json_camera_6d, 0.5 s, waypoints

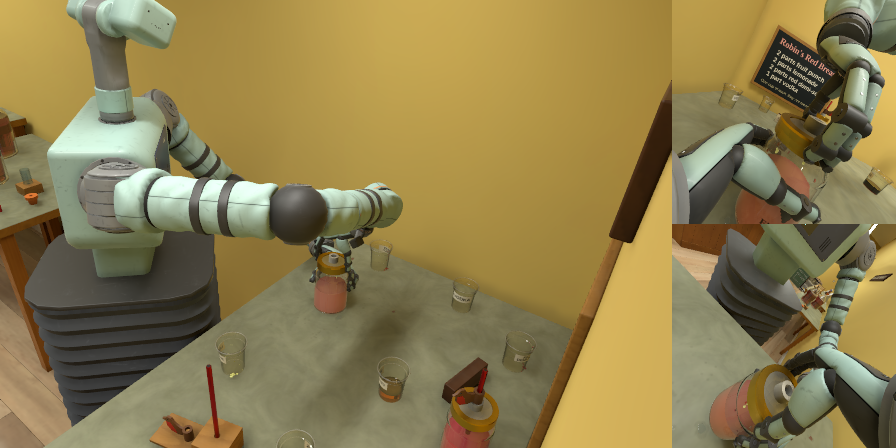R -7 86 1100, -5 86 51, -81 -34 49, 66, tips 11 0 105, 19 78 106, 4 79 105. L -8 135 1124, -21 68 -71, -98 -14 15, 72, tips 14 6 104, 18 -78 105, 4 -79 106. Camera 759, 5 -86 -51
{"right": {"position": [-0.007, 0.086, 1.100], "rotation": [-0.588, 0.383, -0.713, -0.807, -0.336, 0.485], "gripper": 0.066, "thumb": [0.011, 0.000, 0.105], "index": [0.019, 0.078, 0.106], "middle": [0.004, 0.079, 0.105]}, "left": {"position": [-0.008, 0.135, 1.124], "rotation": [-0.009, -0.725, -0.689, -0.979, -0.135, 0.155], "gripper": 0.072, "thumb": [0.014, 0.006, 0.104], "index": [0.018, -0.078, 0.105], "middle": [0.004, -0.079, 0.106]}}

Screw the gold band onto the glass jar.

{"right": {"position": [-0.006, 0.087, 1.103], "rotation": [-0.740, 0.315, -0.594, -0.671, -0.407, 0.620], "gripper": 0.051, "thumb": [0.016, 0.032, 0.102], "index": [0.017, 0.058, 0.105], "middle": [0.004, 0.069, 0.105]}, "left": {"position": [-0.008, 0.135, 1.125], "rotation": [-0.005, -0.723, -0.691, -0.979, -0.136, 0.149], "gripper": 0.057, "thumb": [0.016, -0.027, 0.106], "index": [0.017, -0.053, 0.104], "middle": [0.003, -0.066, 0.104]}}
